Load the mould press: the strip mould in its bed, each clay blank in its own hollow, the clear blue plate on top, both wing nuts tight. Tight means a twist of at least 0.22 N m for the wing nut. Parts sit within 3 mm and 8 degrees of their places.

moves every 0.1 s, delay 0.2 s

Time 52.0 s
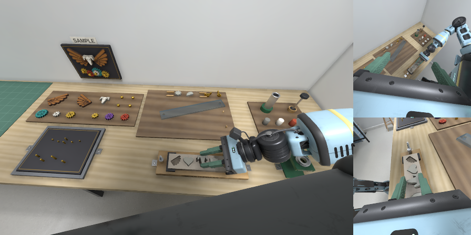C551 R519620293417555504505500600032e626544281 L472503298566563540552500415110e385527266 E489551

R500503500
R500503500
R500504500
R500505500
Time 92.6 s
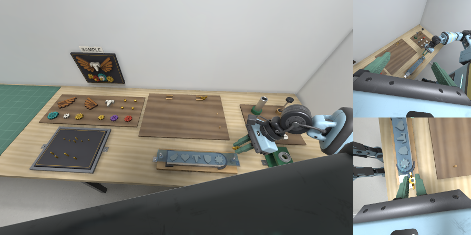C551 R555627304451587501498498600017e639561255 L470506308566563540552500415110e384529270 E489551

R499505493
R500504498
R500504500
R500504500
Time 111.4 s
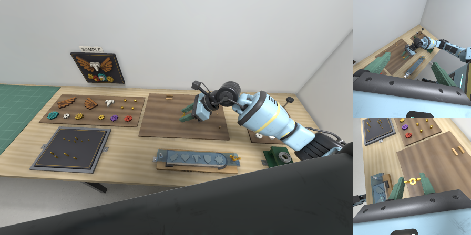C551 R501618337431571510513499599041e600593286 L470506307566563540552500415110e384529270 E489551

R474501454500481500500e485509501
R474506455500483500500
R477511459500486500500
R485515471499491500500
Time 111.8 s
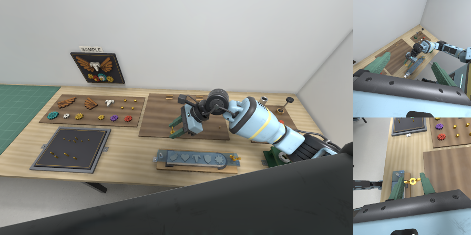C551 R490620317431572490485499599041e594597287 L470506307566563540552500415110e384529270 E489551

R492516485499496500500
R497511495500498500500
R500504499
hold
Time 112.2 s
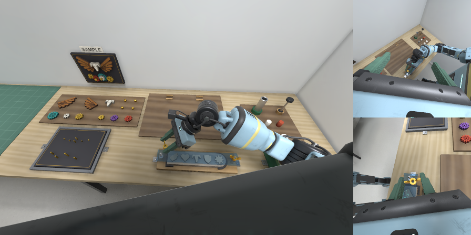C551 R485625309432571483476499597041e591600285 L470506307566563540552500415110e384529270 E489551

R500500500
R499500499
R496501496
R492501493
R490502492
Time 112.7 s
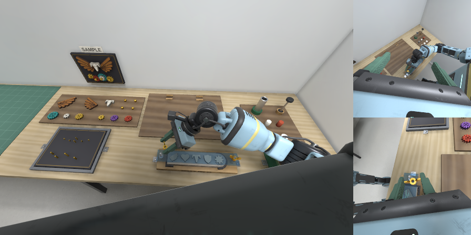C551 R485626309432572483475499597041e591600285 L470506307566563540552500415110e384529270 E489551

R491503493499501500500
R494504495
R496504496
R498504498
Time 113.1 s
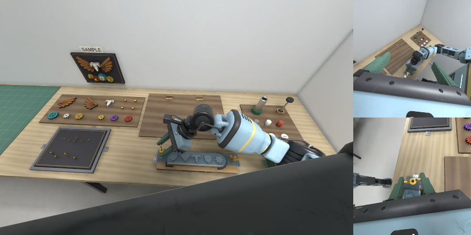C551 R481627306432571483476500597041e588602285 L470506308566563540552500415110e384529270 E489551

R500503500
R500503501
R500504500
R500505500
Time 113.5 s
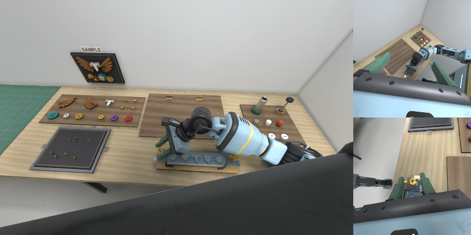C551 R480628305432571483476500597041e588603284 L470506307566563540552500415110e384529270 E489551

R500506500
R500506500
R500506500
R500505500
